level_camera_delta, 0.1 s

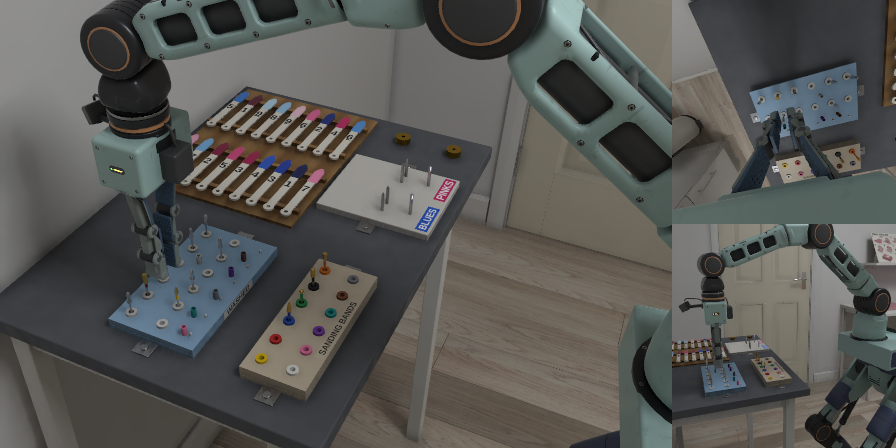R -194 600 703, 1 100 0, 42 0 91, 14. Base. Camera 686, 1 61 79, 100 -2 0

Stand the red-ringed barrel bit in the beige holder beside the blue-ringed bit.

R474504507500500501499
